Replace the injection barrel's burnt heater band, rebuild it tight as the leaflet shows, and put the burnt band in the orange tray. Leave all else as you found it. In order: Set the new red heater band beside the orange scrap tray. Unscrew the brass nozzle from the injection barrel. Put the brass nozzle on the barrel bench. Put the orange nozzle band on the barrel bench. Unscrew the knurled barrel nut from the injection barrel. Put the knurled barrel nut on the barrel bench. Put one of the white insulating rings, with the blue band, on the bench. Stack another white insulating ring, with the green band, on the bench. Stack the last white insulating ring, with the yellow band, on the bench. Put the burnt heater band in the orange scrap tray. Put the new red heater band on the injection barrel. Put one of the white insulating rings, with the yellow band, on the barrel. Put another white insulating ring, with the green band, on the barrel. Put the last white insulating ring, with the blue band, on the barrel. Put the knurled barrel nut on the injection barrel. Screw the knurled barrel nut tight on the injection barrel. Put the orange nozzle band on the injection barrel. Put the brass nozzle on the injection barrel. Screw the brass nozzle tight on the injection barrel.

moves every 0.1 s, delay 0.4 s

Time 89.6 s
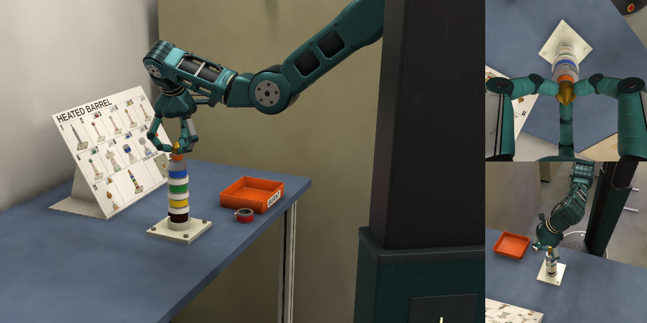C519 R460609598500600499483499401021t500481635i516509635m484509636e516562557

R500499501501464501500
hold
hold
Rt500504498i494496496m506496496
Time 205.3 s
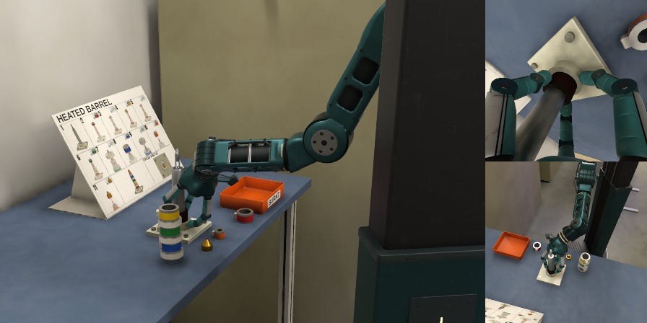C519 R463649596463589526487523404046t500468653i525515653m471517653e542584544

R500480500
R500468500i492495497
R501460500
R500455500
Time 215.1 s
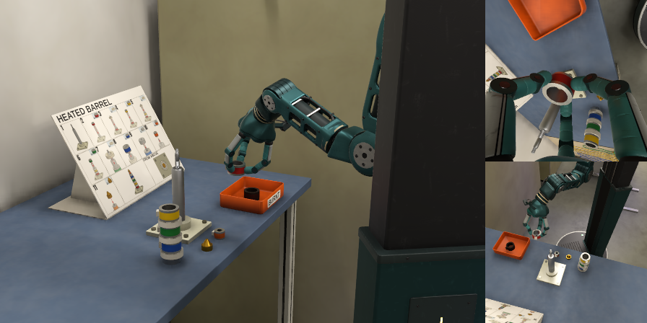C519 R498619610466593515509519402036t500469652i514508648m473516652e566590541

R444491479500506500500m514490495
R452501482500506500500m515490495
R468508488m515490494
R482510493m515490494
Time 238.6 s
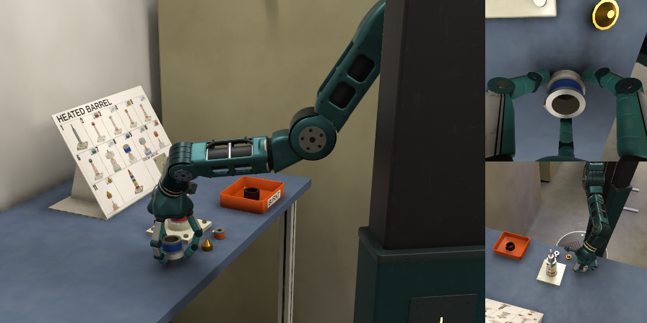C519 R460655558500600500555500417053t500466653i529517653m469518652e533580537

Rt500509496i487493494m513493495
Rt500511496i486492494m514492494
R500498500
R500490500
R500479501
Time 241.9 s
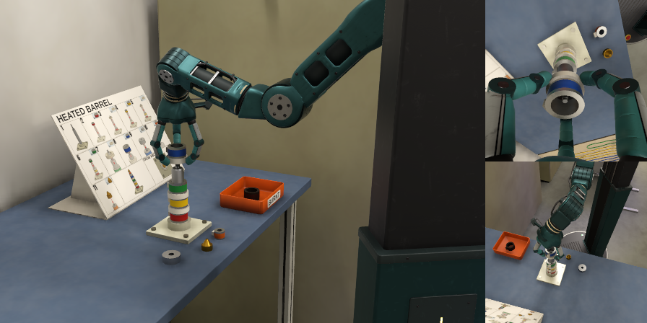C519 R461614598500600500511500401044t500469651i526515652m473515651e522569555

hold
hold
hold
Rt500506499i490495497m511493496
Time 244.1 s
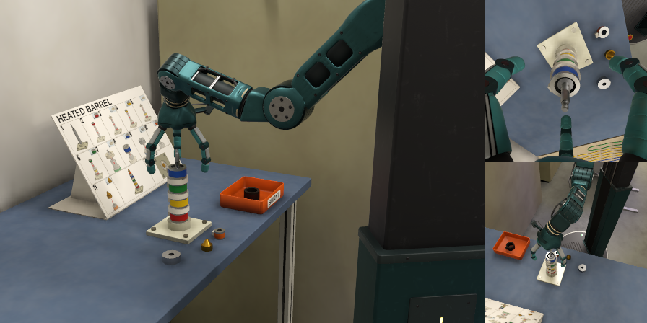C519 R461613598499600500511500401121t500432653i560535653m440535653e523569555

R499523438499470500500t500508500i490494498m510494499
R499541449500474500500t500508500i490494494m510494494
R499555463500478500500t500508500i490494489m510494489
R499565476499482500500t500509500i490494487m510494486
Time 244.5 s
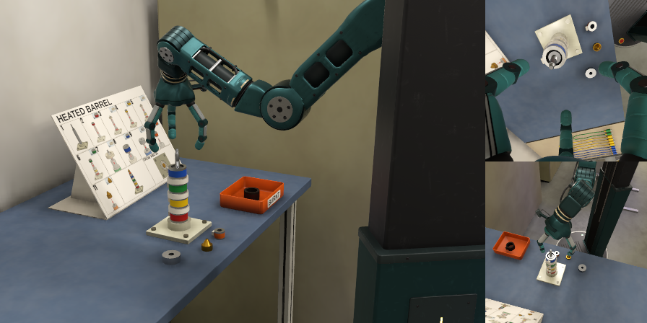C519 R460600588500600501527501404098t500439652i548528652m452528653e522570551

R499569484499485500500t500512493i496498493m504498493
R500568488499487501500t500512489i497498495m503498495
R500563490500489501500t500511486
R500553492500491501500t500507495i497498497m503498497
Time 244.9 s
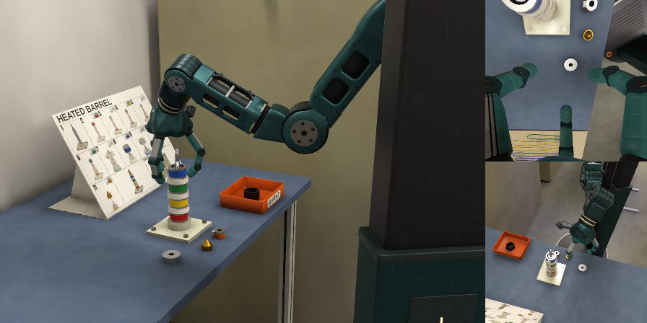C519 R460615566500600501560501420070t500449652i534520646m466520647e532579541

R500542494500493501500t500502503i494497496m506496496
R500529496499495501500t500498503i501500500m500500499
R500518498500497501500t500501495i502501501m498501501
R500508500t500502494
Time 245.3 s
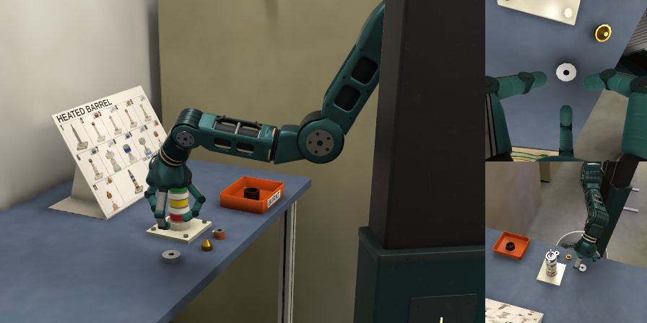C519 R460642561501600500575500434050t500465641i528516637m472516637e538582539

hold
hold
R500506500t500500499
R499512500
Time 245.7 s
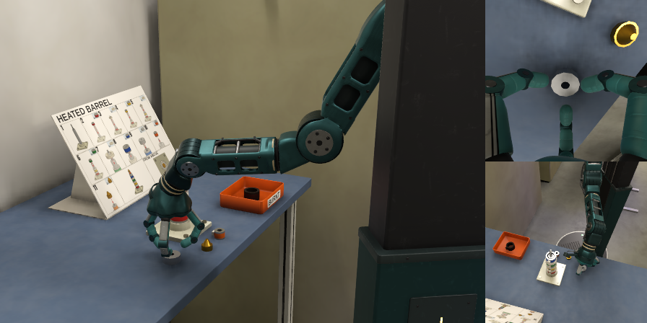C519 R460655559500600500580500440046t500466641i526515636m474515635e537582538

R499514500
R499512500
hold
hold
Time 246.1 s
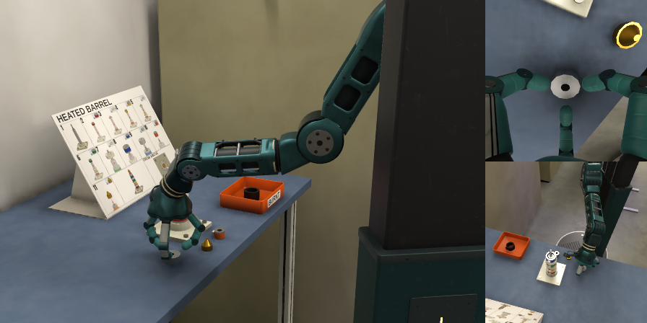C519 R460656559500600500580500440047t500468637i527516636m473516636e537582538

hold
hold
Rt500502500i498499500m502499500
R500501501t500504500i496498500m504498500
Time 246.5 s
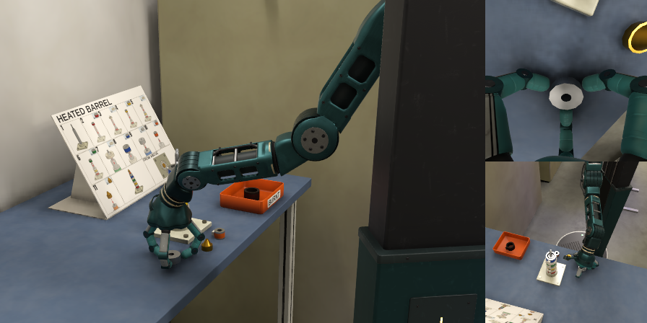C519 R459661558500600500580500440047t500468636i527516636m473516636e535581539

Rm504498500
R500500500t500505500i496498500m504498500
Rt500505500i499499500m504498500
Rt500500499i498499499m502499499
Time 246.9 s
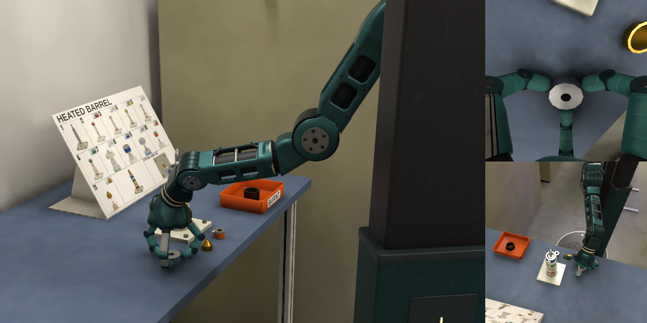C519 R460661558500600500580500440045t500469636i526515636m473515636e535581539

Rt500502498i494497497m505497497
Rt500503498i493496496m506496496
R500498500t500504498
R500489500t500505498i493496497m507496497
R500477501
R500463502i494496497
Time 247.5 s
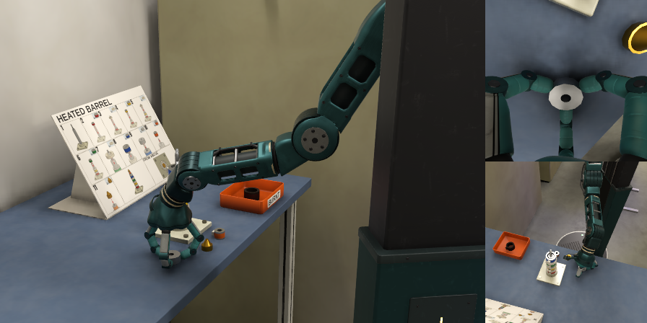C519 R460661559500600500580500440037t500473636i523514636m477513636e535581539

R500451504m507496496
R500440507499501500500t500506497i492495496m508495495
R500433511499502499500i491495495m509495495
R500430514500503499500t500507497
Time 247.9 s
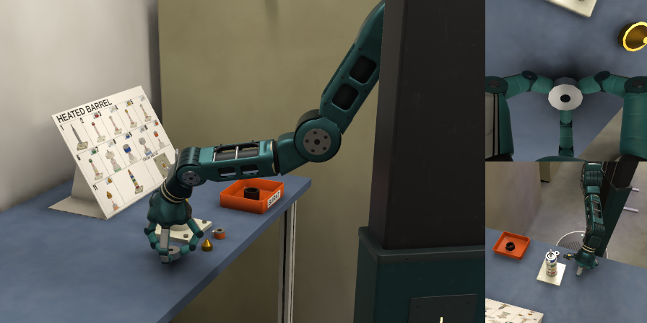C519 R460657559500600500580500440035t500474636i522513636m478513636e537582538

R500429517500503499500m509494494
R501433525500503499500
R500439535500503499500
R501456549500503499500
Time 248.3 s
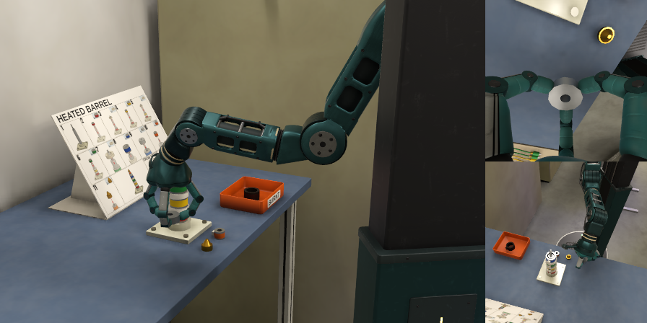C519 R460634561499600500579500439035t500474636i522513636m478513636e539583539

R501474559
R502491559500502500500
R502501550500502500500
R501508534
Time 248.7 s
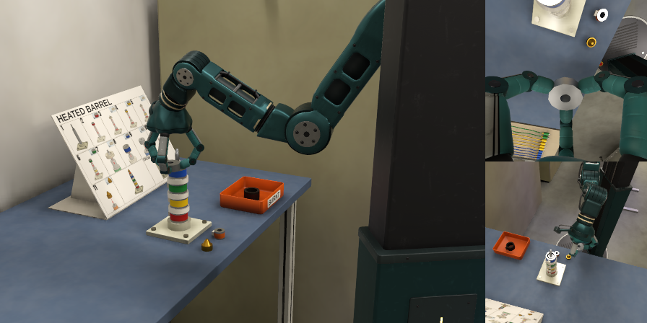C519 R460608571500600500577500436035t500474636i522513636m478513636e531578544

R501510519
R500508507
R500503501
hold
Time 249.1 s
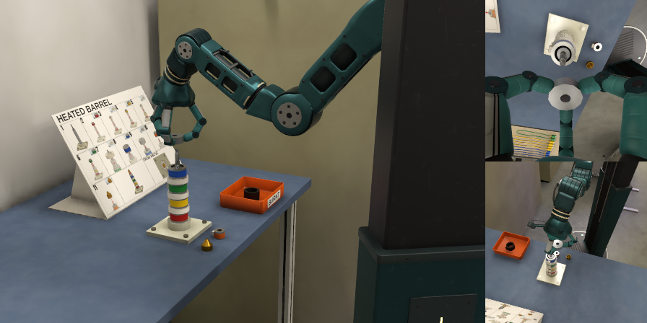C519 R460602593500600500575499434035t500474636i522513636m478513636e527572556

hold
R501504499
R501508499
R501511499
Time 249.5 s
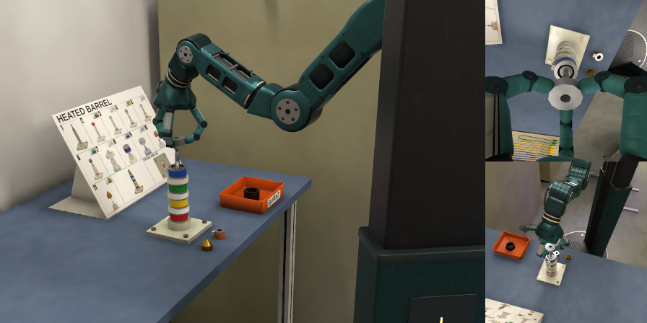C519 R460605599500600500575500433035t500474636i522513636m478513636e527572558

R500511499
R500511499
R500510500
hold
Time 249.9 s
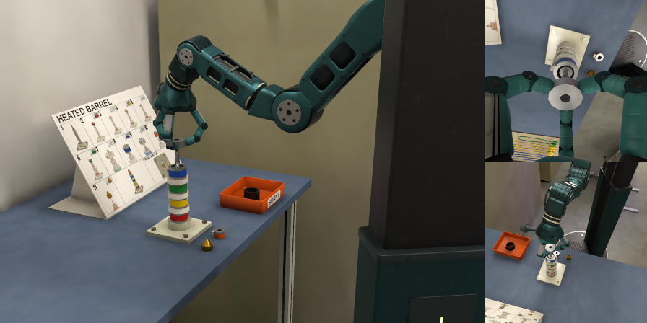C519 R460607598500600500575500433035t500474636i522513636m478513636e528572558

hold
hold
R500506500
R500512500
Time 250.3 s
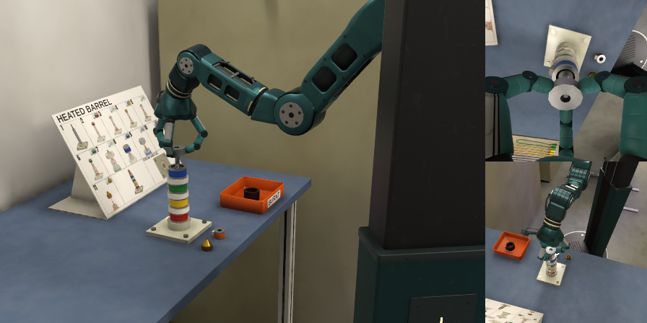C519 R460611598500600500575500433035t500474636i522513636m478513636e529573557

R501515499
R501513500
R501508500
R500502500
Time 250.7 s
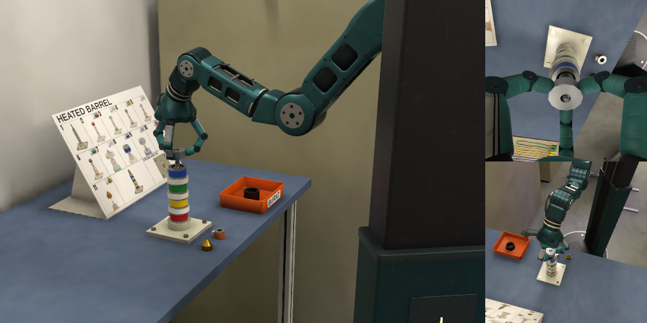C519 R460613598500600500575500433035t500474636i522513636m478513636e529574557

hold
hold
R500500500500505500500t500507496i490493494m510493494
R500500501500513500500t500508496i490493494m511493493
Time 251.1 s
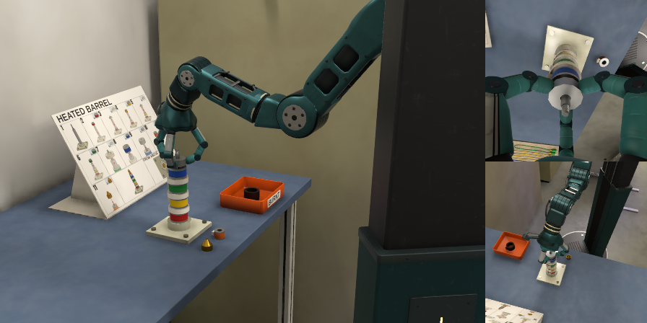C519 R460618598500600500575500433035t500474636i522513636m478513636e530574556

R500500500500530500500i490493494m511493493
R500500500500546500500i490493494m511493493
R500500500500554500500
R500500500500556500500
R500500500500557500500
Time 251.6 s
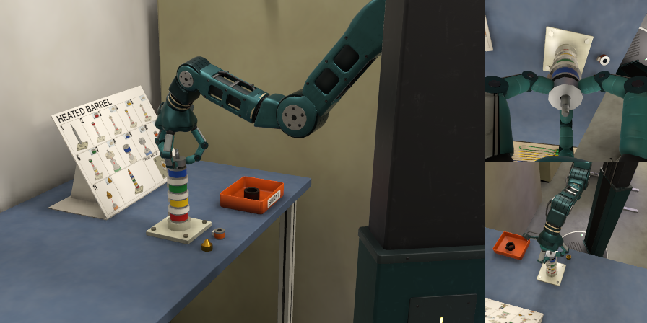C519 R460618598500600500569500428035t500474636i522513636m478513636e530574556

R500500501500556500500
R500500501500554499500
R500500501500550499500
R500500501500536500500
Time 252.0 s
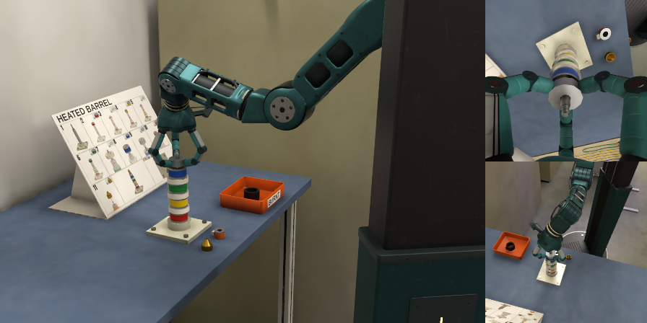C519 R460618598500600500506500400035t500474636i522513636m478513636e522569555

R500499501500517500500
hold
hold
R501499501500498500500t500507496i491493495m510493494
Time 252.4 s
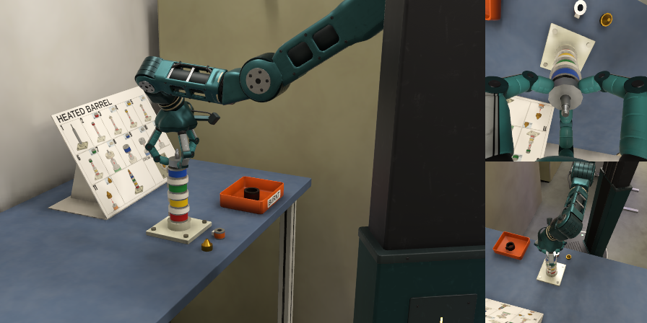C519 R460618598500600500436500423035t500474636i522513636m478513636e510554560

R501499501500497500500t500503499i496497498m505497498
R501499500500495500500t500499500i499500500m501500500
R501499500500491500500i501500500m499501500
R500500500500473501500t500498500i501501500m498501500
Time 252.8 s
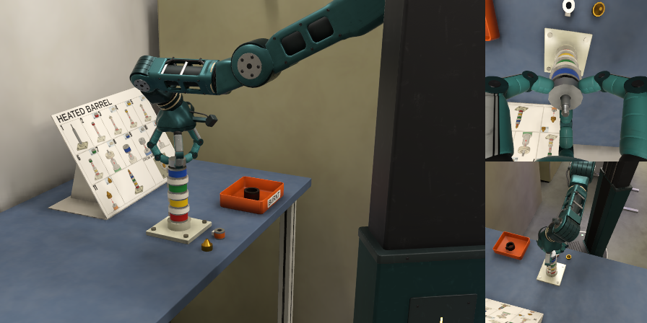C519 R460618598500600500425500434035t500474636i522513636m478513636e507549561

R500500500500454501500t500498499i502501499m498501499
R501500500500443500500t500498499
R501500500500440500500t500498500
R501501500500441500500t500499500m499501500
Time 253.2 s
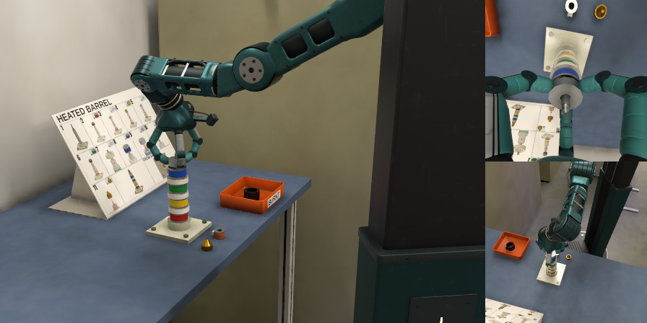C519 R460617598500600500430501429038t500473636i523514637m477513637e508552560

R501501500500441500500
R501500501500441500500
R501500501500445501500t500500501i501500501
R500500501500464501500
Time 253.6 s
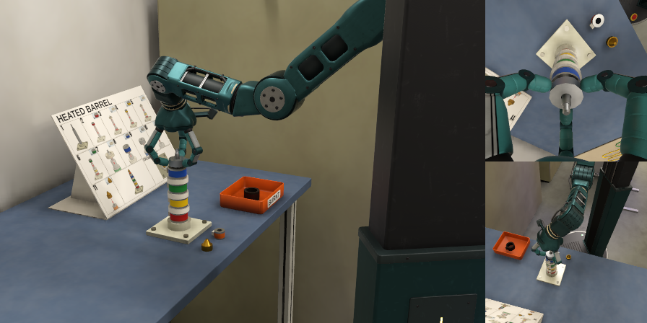C519 R460617598500600499495500400042t500470636i525515636m475514636e520567556

R500500500500485501500
hold
hold
R500500500500502500500t500503500i497498500m502499501
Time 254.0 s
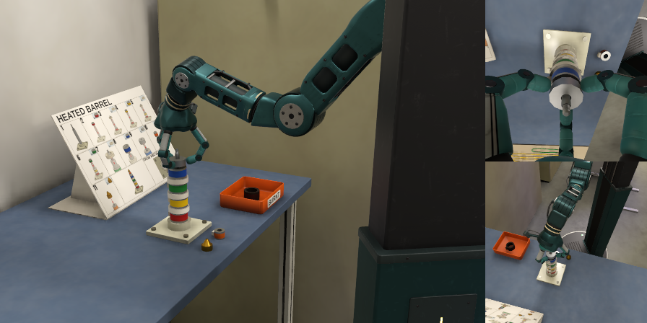C519 R460617598501600500569499428043t500470636i525515636m474515636e529574556

R501500500500503500500t500506500i495497500m504498501
R501500500500505500500m504498500
R500500500500510500500t500500499i499499499m501499499
R500500500500527500500t500501498i496498497m504498497
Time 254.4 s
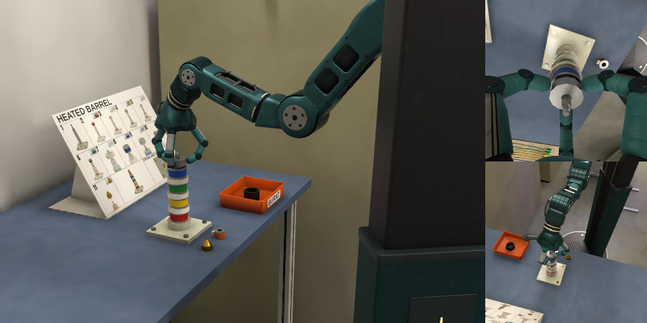C519 R460617598500600500578500438043t500470637i526515637m474515636e531575557

R500500499500546500500t500504497i493496495m507496495
R499500500500557500500i493496496m508496496
R499500500500559499500t500506497i493496496m508495495
R499499501500559500500t500506497i492495496m509495495
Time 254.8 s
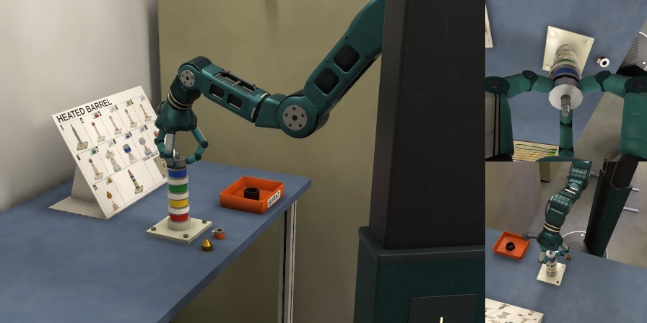C519 R460617599500600500573500432038t500473637i524514637m476514637e530574556

R499499501500559500500t500507497i491495495
R499499501500557500500m510494495
R499499501500554499500
R500499501500537499500
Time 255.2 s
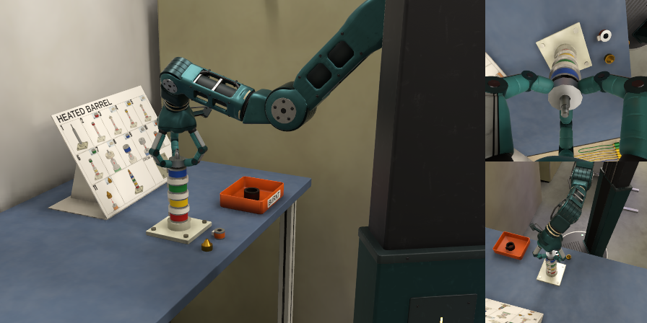C519 R460618598500600500510500401035t500474635i522513635m478513636e522569555

R501499501500517499500
hold
R501499501
Rt500506497i492495496m508495495
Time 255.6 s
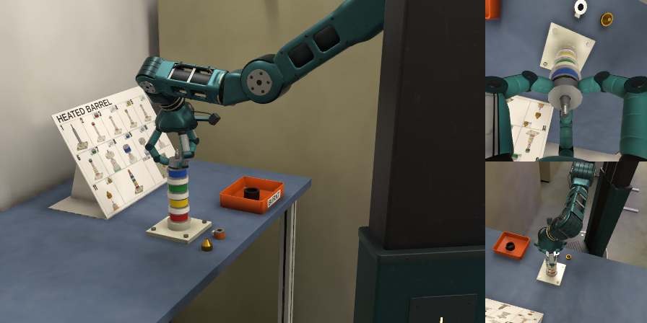C519 R460618598499600500436500423035t500474636i522513635m478513636e510554560

R501499501499499501500t500502499i497498498m504498498
R501499501499497501500t500499500i501500500m500500501
R501499501499495500500t500499500m499501500
R501499501499493500500t500498500i501501500m498501500
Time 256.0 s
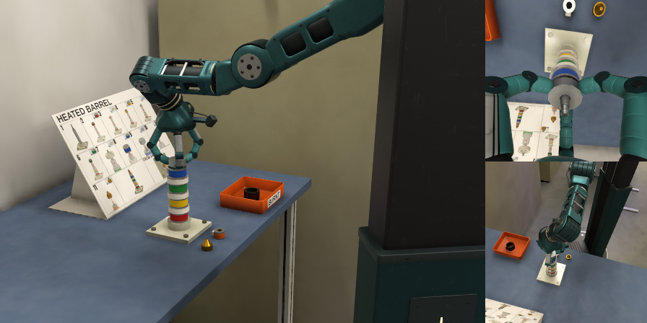C519 R460618598500600501425501434035t500474636i522513636m478513636e507550561

R500500500499477500500t500498499i501501499m498501499
R500501500499456500500t500498499i501501499
R501501499500444500500t500499500
R501500499500441501500
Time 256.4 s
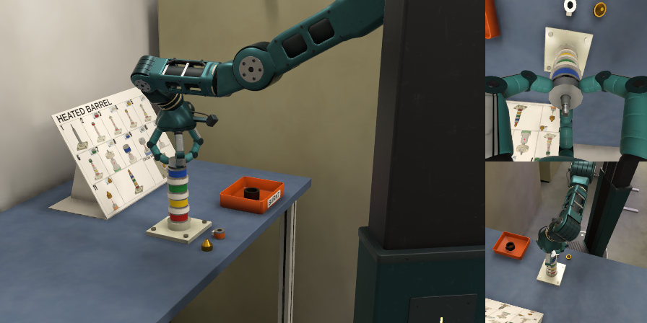C519 R460618598500600501427500432038t500473636i524514636m477514637e508551561

R501500500500441501500t500499501i501500501
R501500501500441500500m499501501
R501501501501441500500m499501500
R501501500500443501500
